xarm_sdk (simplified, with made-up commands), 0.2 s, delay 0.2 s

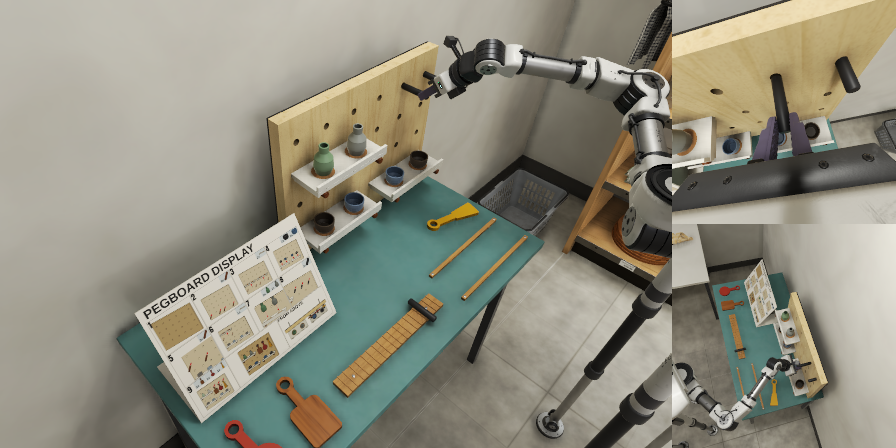R 827 -266 1146, 68 -20 -71, -29 -96 0, 17. Base. Camera 481 894 1801, 34 -63 -70, -88 -48 1
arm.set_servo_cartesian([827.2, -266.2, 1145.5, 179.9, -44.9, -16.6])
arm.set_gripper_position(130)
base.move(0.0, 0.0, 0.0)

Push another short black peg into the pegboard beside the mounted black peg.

arm.set_servo_cartesian([837.8, -268.7, 1145.2, 179.9, -45.0, -16.6])
arm.set_gripper_position(0)
base.move(0.1, 0.0, 0.0)
